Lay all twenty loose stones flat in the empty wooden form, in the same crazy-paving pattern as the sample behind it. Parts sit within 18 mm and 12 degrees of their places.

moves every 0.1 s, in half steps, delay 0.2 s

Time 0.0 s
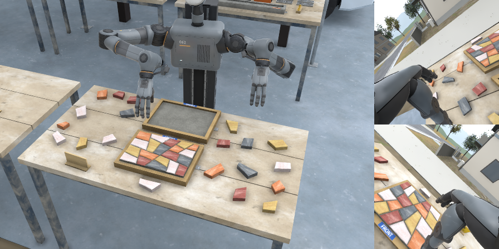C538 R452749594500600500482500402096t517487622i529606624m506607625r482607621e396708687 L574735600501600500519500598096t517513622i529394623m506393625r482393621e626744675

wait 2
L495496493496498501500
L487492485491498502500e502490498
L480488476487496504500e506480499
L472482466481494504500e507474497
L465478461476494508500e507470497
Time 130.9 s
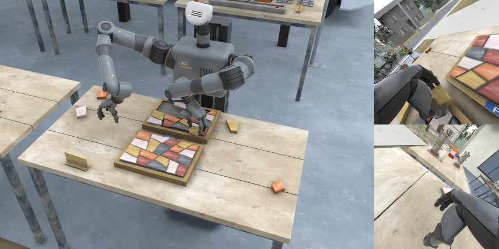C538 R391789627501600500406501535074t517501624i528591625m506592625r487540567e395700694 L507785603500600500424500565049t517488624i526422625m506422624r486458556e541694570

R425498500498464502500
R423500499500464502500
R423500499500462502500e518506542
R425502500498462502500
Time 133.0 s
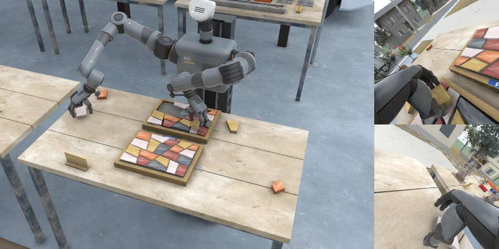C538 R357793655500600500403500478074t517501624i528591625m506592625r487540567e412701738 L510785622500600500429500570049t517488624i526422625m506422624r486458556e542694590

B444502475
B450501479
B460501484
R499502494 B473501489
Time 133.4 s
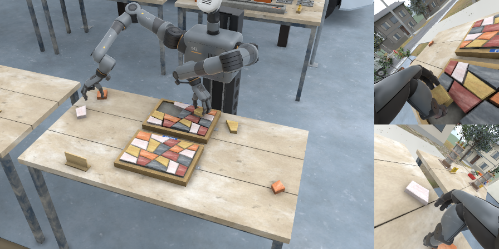C538 R367793692500600500401500486074t517501624i528591625m506592625r487540567e427701768 L516785646500600499435500576049t517488624i526422625m506422624r486458556e545694611

B487500494
hold
hold
hold
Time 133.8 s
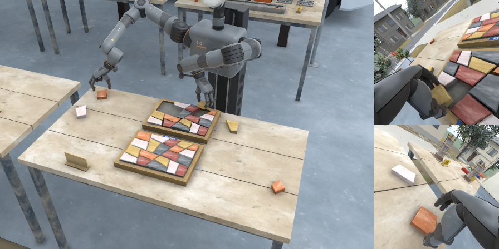C538 R371793707500600499401500489074t517501624i528591625m506592625r487540567e432701778 L519785656500600499437501578049t517488624i526422625m506422624r486458556e547694617

hold
hold
hold
hold
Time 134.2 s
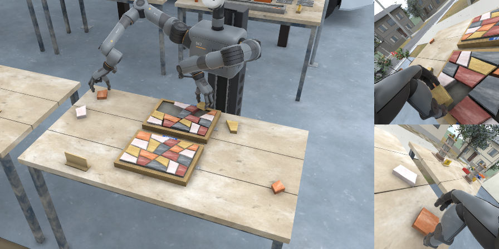C538 R371793705500600500401500488074t517501624i528591625m506592625r487540567e432701777 L519785655500600500437500577049t517488624i526422625m506422624r486458556e547694617

hold
hold
hold
hold
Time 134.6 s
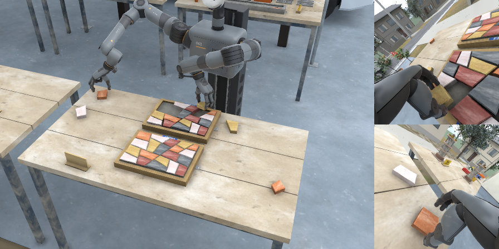C538 R371794705500600500401500488074t517501624i528591625m506592625r487540567e432701777 L519785655500600500437500577049t517488624i526422625m506422624r486458556e547694617

hold
R500502500m500499500
R499514496t500504500i500496500m500495500 L499504496497500507500
R497526493500498500500 L500510492491498513500t502483498m500508499
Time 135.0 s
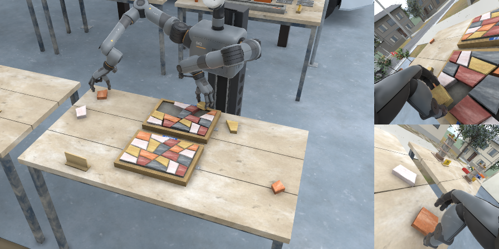C538 R371793705500600500401500488074t517501624i528591625m506592625r487540567e432701777 L519785655500600500437500577049t517488624i526422625m506422624r486458556e547694617

R497526495t500504500i500496500m500495500 L500510492
R498522498t500504500i500496500m500495500 L501508496498500502500
R500514500t500504500i500496500m500495500 L500508500
R502506500t500504500i500496500m500495500 L500510502
